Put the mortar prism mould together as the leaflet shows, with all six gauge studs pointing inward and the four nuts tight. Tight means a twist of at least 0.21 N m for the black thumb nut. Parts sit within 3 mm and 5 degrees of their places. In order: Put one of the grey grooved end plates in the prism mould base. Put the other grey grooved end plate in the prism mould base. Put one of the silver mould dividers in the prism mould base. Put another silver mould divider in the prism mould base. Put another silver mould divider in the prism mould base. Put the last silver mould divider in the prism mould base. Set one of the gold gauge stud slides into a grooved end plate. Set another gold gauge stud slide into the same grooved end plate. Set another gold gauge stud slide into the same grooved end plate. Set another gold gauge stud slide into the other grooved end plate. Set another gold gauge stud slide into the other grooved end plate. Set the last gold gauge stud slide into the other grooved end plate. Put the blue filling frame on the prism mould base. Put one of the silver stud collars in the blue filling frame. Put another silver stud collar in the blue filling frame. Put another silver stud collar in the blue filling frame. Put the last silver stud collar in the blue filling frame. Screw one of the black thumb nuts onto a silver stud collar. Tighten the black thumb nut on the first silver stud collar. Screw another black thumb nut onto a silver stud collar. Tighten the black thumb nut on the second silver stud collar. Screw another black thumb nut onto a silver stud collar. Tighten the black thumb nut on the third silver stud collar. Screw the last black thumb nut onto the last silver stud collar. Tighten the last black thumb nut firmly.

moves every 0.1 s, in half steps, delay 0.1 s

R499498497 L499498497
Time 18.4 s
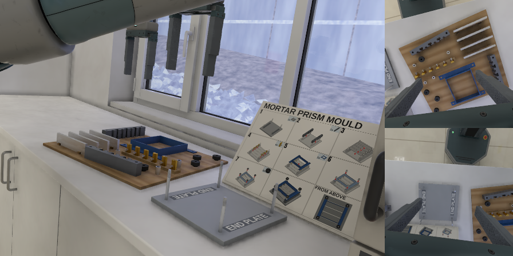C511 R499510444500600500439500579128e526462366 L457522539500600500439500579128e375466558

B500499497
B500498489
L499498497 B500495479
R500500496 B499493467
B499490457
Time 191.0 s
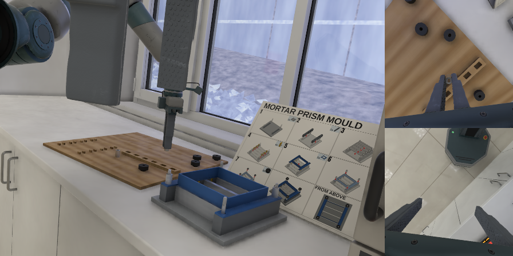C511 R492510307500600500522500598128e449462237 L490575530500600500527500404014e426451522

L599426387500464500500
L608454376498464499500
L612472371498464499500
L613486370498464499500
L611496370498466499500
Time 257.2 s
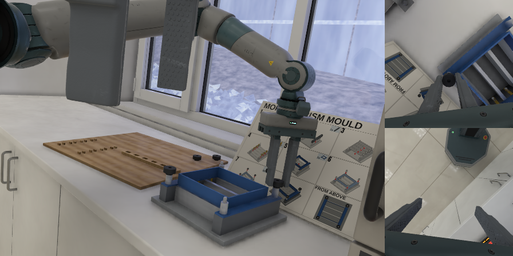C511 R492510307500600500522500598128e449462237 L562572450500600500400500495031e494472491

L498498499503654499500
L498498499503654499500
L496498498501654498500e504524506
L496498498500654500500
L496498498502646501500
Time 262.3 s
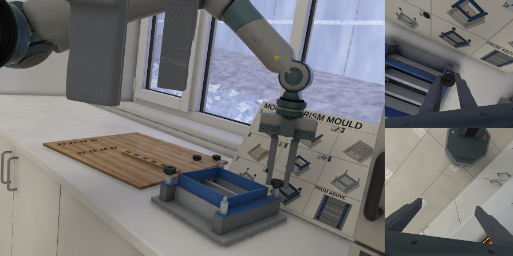C511 R492510307500600500522500598128e449462237 L562572450501600500593500462030e496455475

L497498501500660500500
L497498501500662500500
L497498501500662500500
L497498501500662500500e500542529
L497498501500662500500
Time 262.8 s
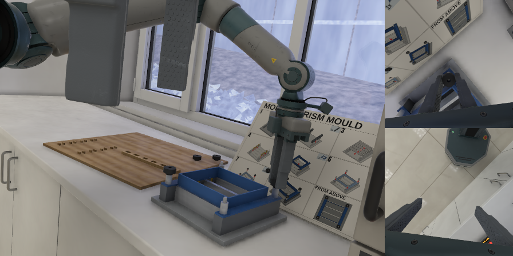C511 R492510307500600500522500598128e449462237 L562572450500600500507500400030e495463484

L497498501500660500500
L499498502500660500500
L499498502500658500500e504536515
L499498502500656500500
L500498500500654500500
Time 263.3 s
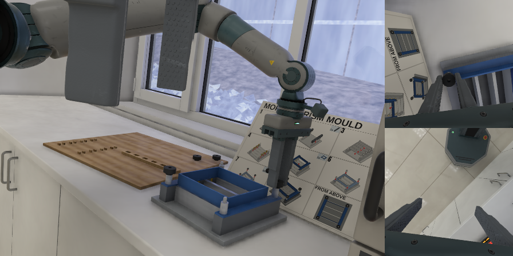C511 R492510307500600500522500598128e449462237 L562572450500600500414500449030e494470489

L500498500500654500500
L500498500500654500500e503528508
L500498500502654501500
L500498500502654501500
L498498499503654499500
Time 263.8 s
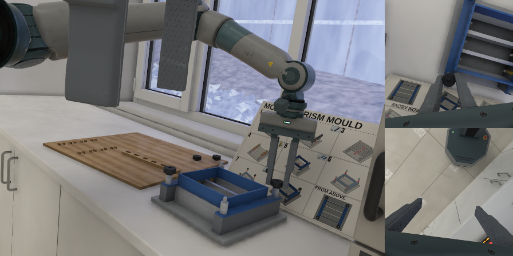C511 R492510307500600500522500598128e449462237 L563572450500600500413500550030e493475492

L498498499501654498500e505522504
L498498499501652498500
L498498499500630500500e507506494
L498498499502602501510e508486484
L498498499502562501500
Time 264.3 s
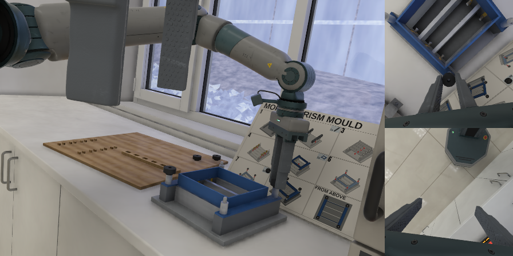C511 R492510307500600500522500598128e449462237 L563572450500600500496500600030e493478494

L498498499500532500500
hold
L496498498501498498500e504492491
L496496498501458498500e508472477
L498496499500412500500
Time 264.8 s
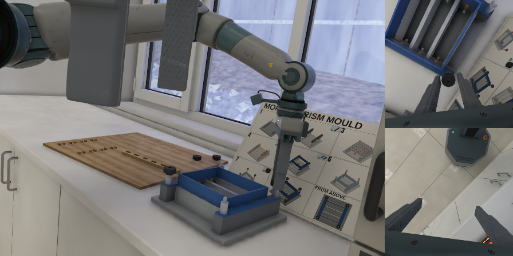C511 R492510307500600500522500598128e449462237 L563572451500600500515500599040e493476493

L498496499500372500500
L497498501500354500500
L497498501500348500500
L497496501498348499500
L496496500500352500500
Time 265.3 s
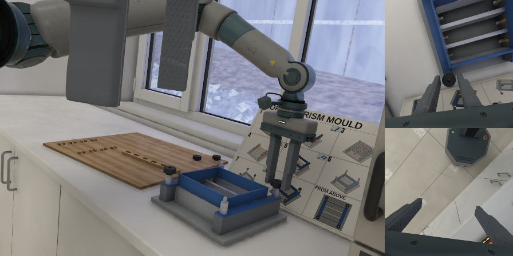C511 R492510307500600500522500598128e449462237 L563572451500600500434500575040e494469488

L496496498501358498500e506482478
L496496498500360500500
L496498498500356500500
L498496499498350499500
L498498499501348498500
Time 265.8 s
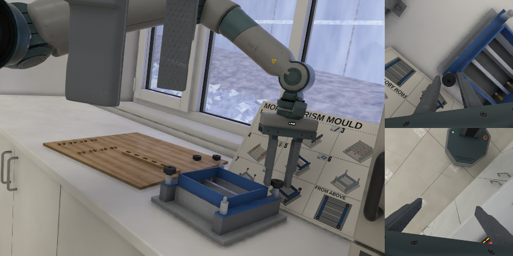C511 R492510307500600500522500598128e449462237 L562572451500600500401500485040e495464484

L496498498501346498500
L496496498501346498500
L496496498500346500500
L498496499498348499500e511472452
L498496499500348500500
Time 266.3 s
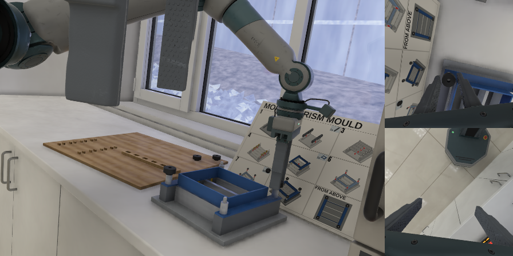C511 R492510307500600500522500598128e449462237 L562572450500600500465500406040e496456476

L497498501501346498500e510482459
L498498499500346500500e509492471
L498498499500346500500e506500487
L498496499500348500500e505504494
L497496501500348500500e504504495
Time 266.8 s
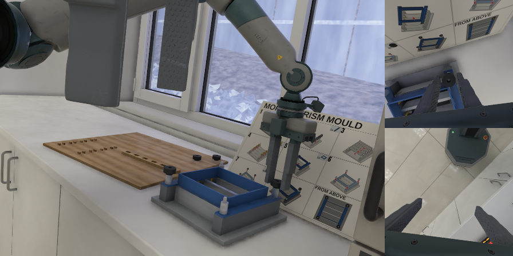C511 R492510307500600500522500598128e449462237 L563572450500600500565500424040e497452469

L497498501500346500500e503506497
L498498499501346498500e503506497
L498498499501376498500
L496498498500422500500e505506498
L496496498500464500500
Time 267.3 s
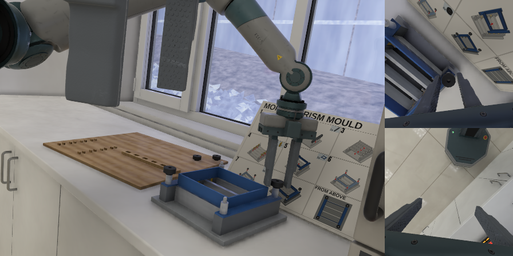C511 R492510307500600500522500598128e449462237 L563572450501600500599499513040e497452469

hold
hold
hold
L498498499500500500460
hold
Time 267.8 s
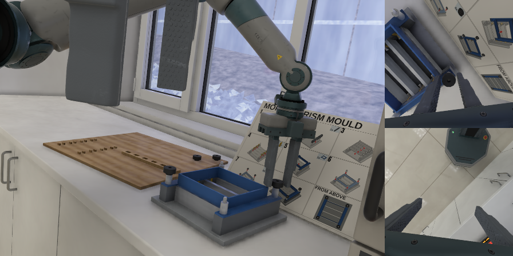C511 R492510307500600500522500598128e449462237 L562572450500600500597500522034e497452469

hold
hold
L498498499500510500500e502514510
L496500498500550500500e497540549
L497498501500592500500e494556570
L497498501500626500500
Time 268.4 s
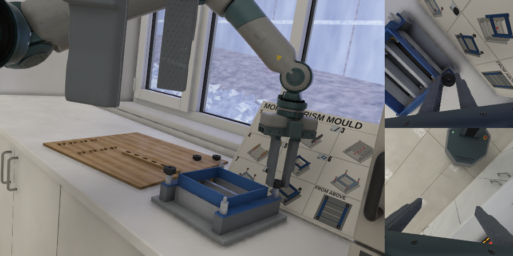C511 R492510307500600500522500598128e449462237 L562572450500600501600500510029e497453471

L497498501498640499500
L497498501500646500500
L497498501500646500500e500546538
L499498502500644500500
L499498502500642500500e501532522
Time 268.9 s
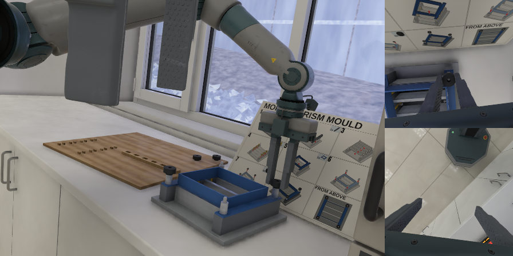C511 R492510307500600500522500598128e449462237 L562572450501600500565500424029e495461482

L499498502500642500500
L499498502500642500500
L500498500502644501500
L500498500502644501500
L500498500502646501500e505536513
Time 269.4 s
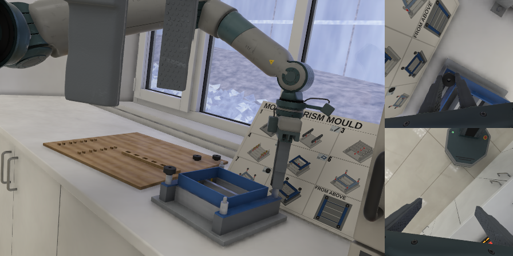C511 R492510307500600500522500598128e449462237 L562572450501600500473500404029e494467487

L500498500502646501500
L500498500502646501500
L500498500503646499500
L498498499501646498500
L498498499501642498500
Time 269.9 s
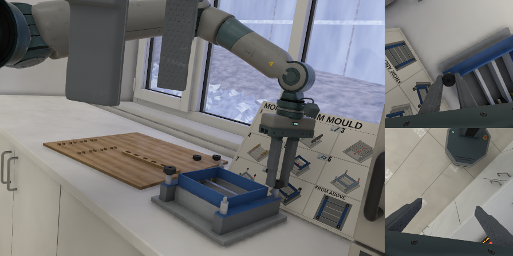C511 R492510307500600500522500598128e449462237 L562572451500600500404500472029e494472491

L498498499501622498500
L498498499501598498500e506490487
L498498499501580498500e509476476
L498498499501570498500
L498498499501568498500
